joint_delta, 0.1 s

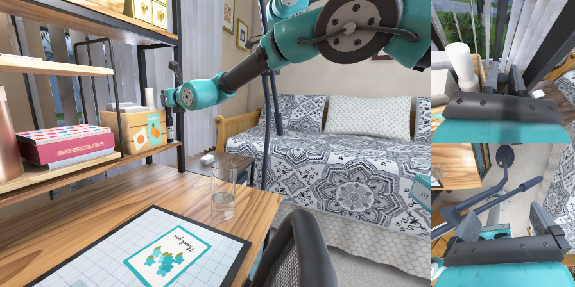R joints -13 24 91 -21 71 21, 611 -256 266, 0 0 -100, 0 -100 0, 94. L joints -21 70 52 -13 -17 -8, 955 -92 157, 88 -47 -11, -47 -88 -1, 21. Camera 532 526 189, 34 -90 -26, -93 -36 2

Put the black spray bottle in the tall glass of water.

L497486520513495488479
